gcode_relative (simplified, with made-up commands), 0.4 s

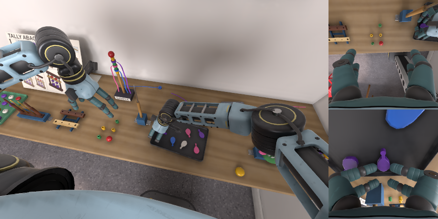R 423 135 3, 4 30 -95, -99 13 0, 21, tips 19 -18 108, 19 19 108, -19 16 108, -19 -16 108. L 347 324 243, 0 0 -100, 0 -100 0, 112, tips 19 66 131, 19 -66 131, -19 -66 131, -19 66 131. Base. Camera 123 20 644, 56 14 -82, 24 -97 0

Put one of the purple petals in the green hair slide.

T1 G91 G1 X3.2 Y-25.4 Z32.5 A0.3 B0.0 C-3.2 S18.3
